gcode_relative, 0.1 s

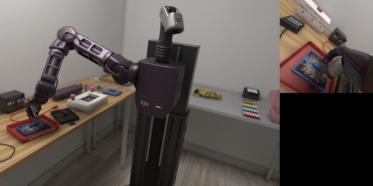R 265 -522 64, -2 -1 -100, -22 -98 1, 29, tips 13 17 104, 20 60 105, 5 58 106, -9 34 55, -18 33 49. Base. Camera 847 229 543, -87 -35 -34, -40 91 11

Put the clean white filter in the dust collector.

G91 G1 X-4.3 Y-0.8 Z17.8 A0.0 B-0.1 C-1.4 S23.8
M100 (thumb) -0.7 -12.6 2.8
M100 (index) 0.1 3.0 1.9
M100 (middle) 0.0 8.5 1.8
M100 (ring) 0.0 -1.0 2.8
M100 (little) 0.1 -0.9 2.3
